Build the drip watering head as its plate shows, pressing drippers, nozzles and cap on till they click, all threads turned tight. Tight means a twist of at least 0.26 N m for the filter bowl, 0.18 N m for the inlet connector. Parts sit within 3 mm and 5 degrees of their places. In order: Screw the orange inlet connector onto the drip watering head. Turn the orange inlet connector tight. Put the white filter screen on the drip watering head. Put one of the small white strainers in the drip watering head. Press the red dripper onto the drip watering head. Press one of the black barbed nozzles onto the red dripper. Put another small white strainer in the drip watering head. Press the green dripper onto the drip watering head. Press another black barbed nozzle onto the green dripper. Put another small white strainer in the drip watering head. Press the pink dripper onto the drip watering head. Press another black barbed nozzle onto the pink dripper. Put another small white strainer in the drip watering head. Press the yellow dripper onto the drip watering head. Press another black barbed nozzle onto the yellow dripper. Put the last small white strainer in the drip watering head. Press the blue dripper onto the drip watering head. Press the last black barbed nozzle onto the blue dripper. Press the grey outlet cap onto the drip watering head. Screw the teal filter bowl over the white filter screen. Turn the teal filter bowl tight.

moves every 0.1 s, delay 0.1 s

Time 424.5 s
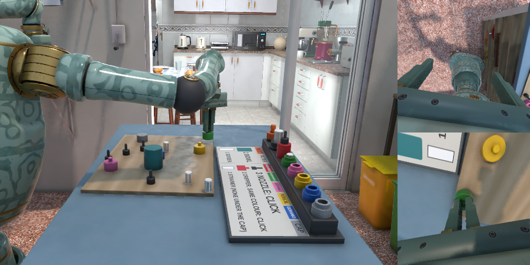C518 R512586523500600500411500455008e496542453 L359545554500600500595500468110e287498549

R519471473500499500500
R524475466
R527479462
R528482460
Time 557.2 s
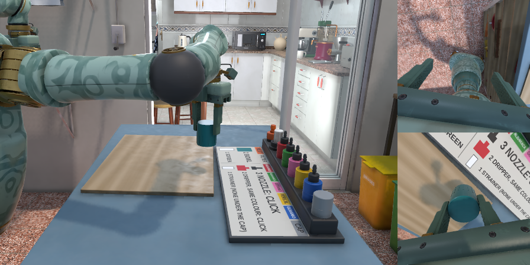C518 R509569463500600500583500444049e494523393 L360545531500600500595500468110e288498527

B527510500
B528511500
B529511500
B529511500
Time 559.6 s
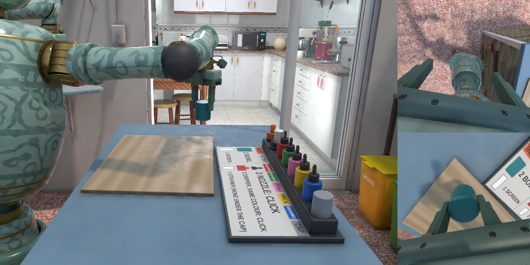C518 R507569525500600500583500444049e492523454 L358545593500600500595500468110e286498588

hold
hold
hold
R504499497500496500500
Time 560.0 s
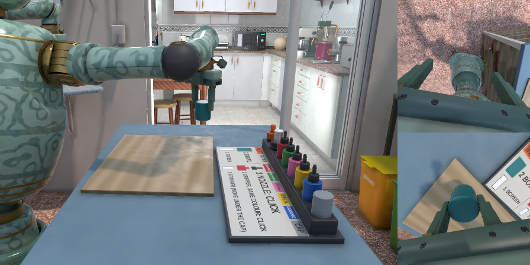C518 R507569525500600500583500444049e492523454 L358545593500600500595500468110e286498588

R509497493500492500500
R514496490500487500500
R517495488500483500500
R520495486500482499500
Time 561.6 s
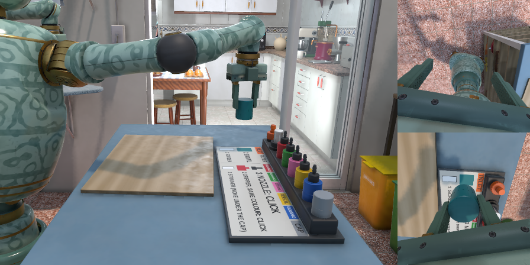C518 R539562503500600500594500533049e490517450 L358545593500600500595500468110e286498588

R523496484500481499500
R523496484500481499500
R523496484500481499500
R523498485499481499500
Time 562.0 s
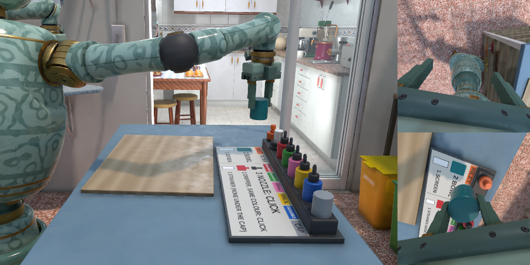C518 R549560496500600501582499558049e491518454 L358545593500600500595500468110e286498588

R523500485499482499500
R519503487500486500500
R514505488500490500500
R510505492499494500500
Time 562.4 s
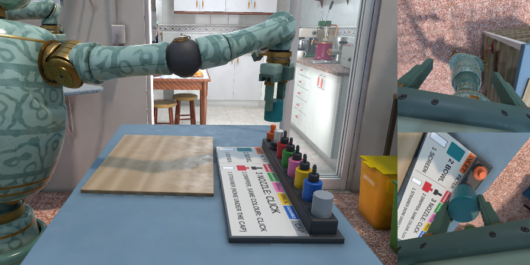C518 R558560490500600501565499576049e494522461 L358545593500600500595500468110e286498588

R507505495
R505507498e500498499 Le500500500
Re501506503 Le500505501
Le501511502
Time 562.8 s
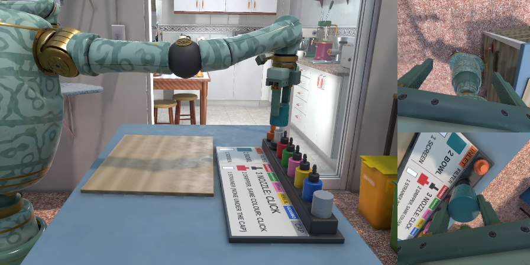C518 R561562488501600500560499580049e495521463 L358545593500600500595500468110e286495588

hold
hold
hold
R499506499
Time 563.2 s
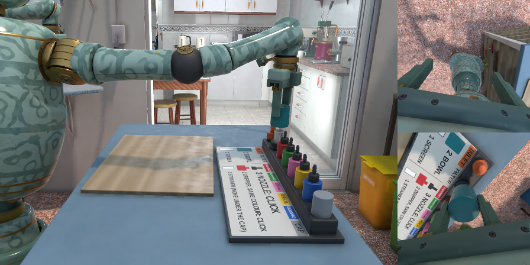C518 R562563488500600500561500579049e495526465 L358545594500600500595500468110e286497588

R499514500
R499519499
R499521498
R499519498
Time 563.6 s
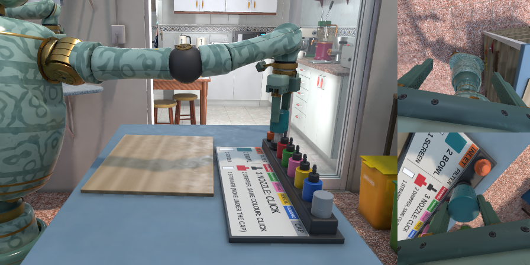C518 R562568487500600499561501579049e495525462 L358545593500600500595500468110e286497588

R500515499501500500500
R500511500
R499509500
R499505500
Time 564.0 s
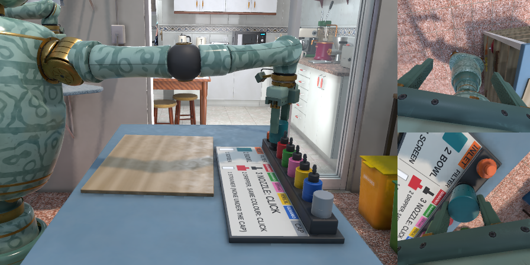C518 R561575487500600500561500579049e494524460 L358545593500600500595500468110e286497588

hold
hold
R499503500500522500500
R499503500500543501500
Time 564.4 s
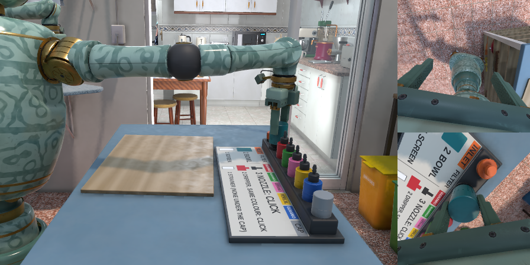C518 R562576487500600500563500578049e494523460 L358545593500600500595500468110e286497588

R498503500500553501500
R498503500500554501500
R498503500500554501500
R497503500500553502500
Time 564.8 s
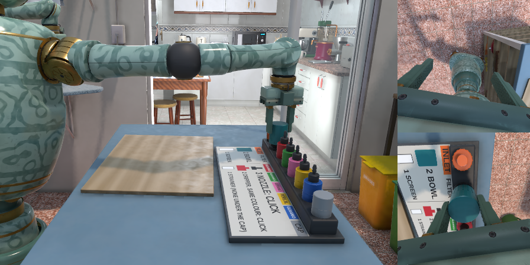C518 R562576487501600500599499513049e494523460 L358545593500600500595500468110e286497588

R497503500501553502500
R497503501501554502500
R497503501501554502500
R497503501501554502500
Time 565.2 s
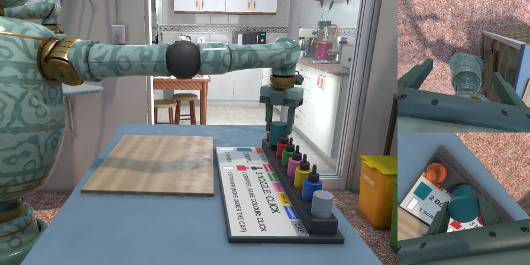C518 R562576487502600500579498439049e494522459 L358545593500600500595500468110e286497588

R497503501501554503500
R498503502501554503500
R498503502502554502500
R498503502502554502500
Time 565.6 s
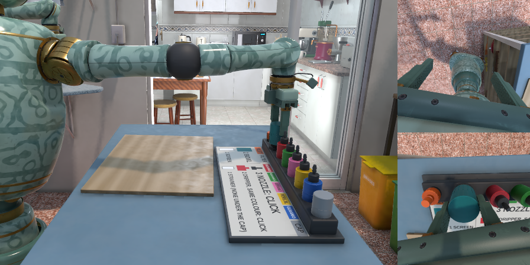C518 R562576487502600499513499401049e494523460 L358545593500600500595500468110e286497588

R498503502502554502500
R499503502502554502500
R499502502502554502500
R500502502502554502500
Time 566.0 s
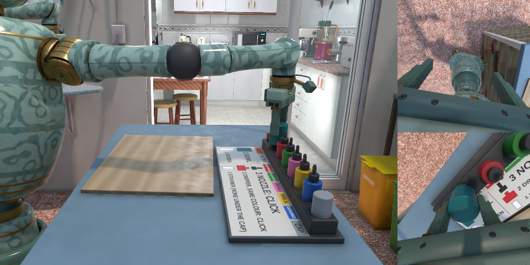C518 R561576487501600499439500420049e494523460 L358545593500600500595500468110e286497588

R500502502502554501500
R500502502501553501500
R501502501501553501500
R501502501501554501500
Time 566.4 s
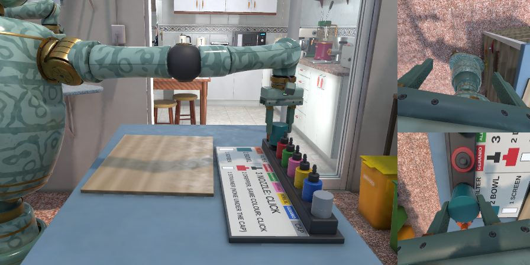C518 R562576487500600499401500486049e494524461 L358545593500600500595500468110e286497588

R501502501501554501500
R501502501501554501500
R500502500501554501500
R500502500501554501500
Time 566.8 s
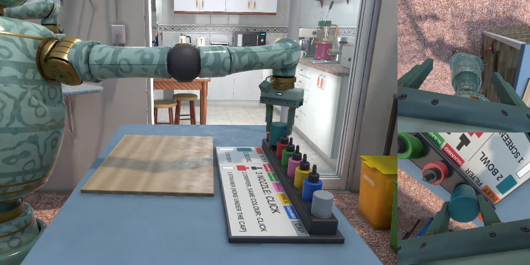C518 R562576487501600499420501560049e494524461 L358545593500600500595500468110e286497588

R500502500501554501500
R500502500501550501500
R500502500501532501500
hold
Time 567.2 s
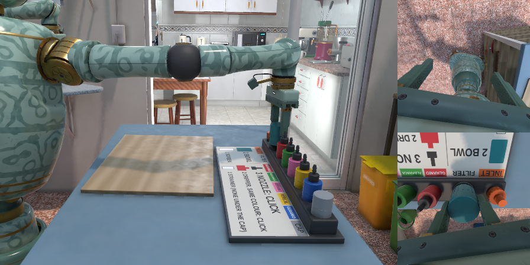C518 R562576487501600499481501598049e494524461 L358545593500600500595500468110e286497588

hold
hold
R500500500500500500500
hold
hold
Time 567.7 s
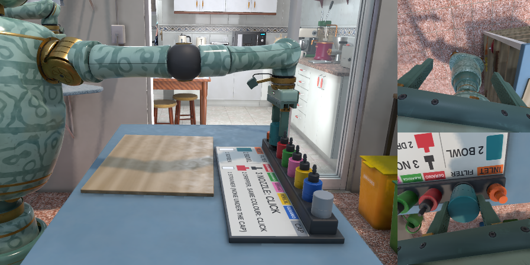C518 R562576487501600499485501599049e494524460 L358545593500600500595500468110e286497588

R500500499
R500500499500500500510
R500500499500500500509
hold
hold
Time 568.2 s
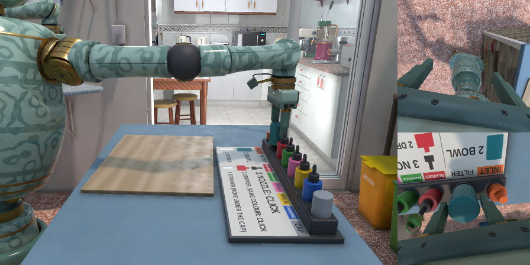C518 R562577487501600499485501599058e494524460 L358545593500600500595500468110e286497588

R500500500501492500500
R500500500501472501500
R499500500501454500500
R499500500501446499500
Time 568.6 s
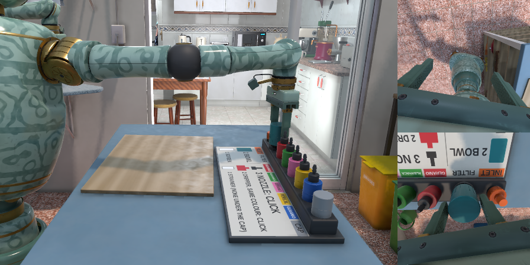C518 R562577487500600500468500595058e494524461 L358545593500600500595500468110e286497588

R500499500500445499500
R500499500500445499500
R500500500500445499500
R500499499500445499500
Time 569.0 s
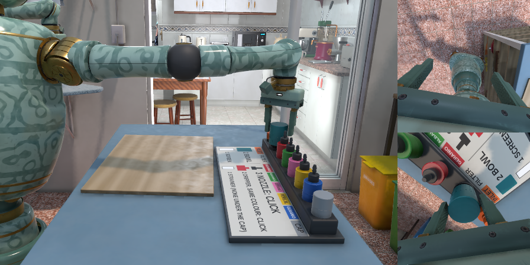C518 R562577487500600500410500543058e494524461 L358545593500600500595500468110e286497588

R499499499500445499500
R499500500500445499500
R500500500500446499500
R500499500500446499500
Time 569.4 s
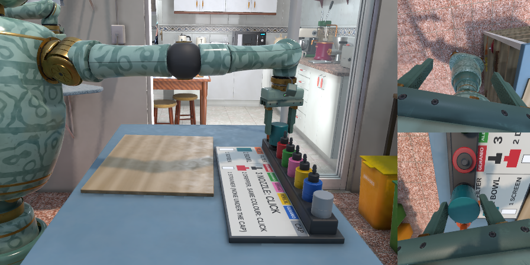C518 R562577487500600500407500464058e494523460 L358545593500600500595500468110e286497588

R500499500500445499500
R500499500500445499500
R500500500500445499500
R500500500500445499500
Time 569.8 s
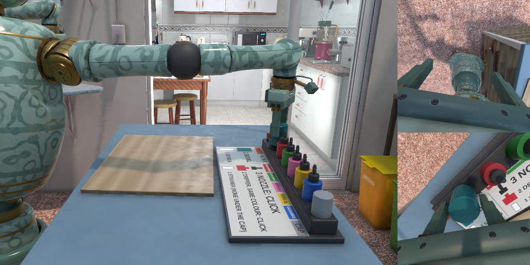C518 R562577487500600500461500408058e494523460 L358545593500600500595500468110e286497588

R500500499500445499500
R499499499500446500500
R500499500500446500500e500504501
R500500500500445499500
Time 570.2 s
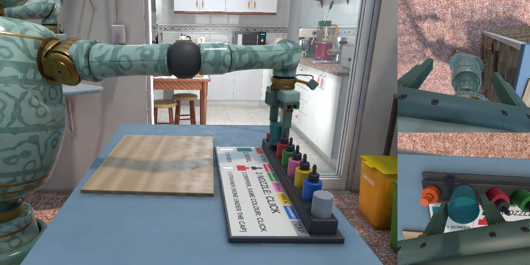C518 R562577487500600500539500408058e494522461 L358545593500600500595500468110e286497588

R500500500501445499500
R499499499500446499500
R499499500500445499500e501503499
R500499499500445499500
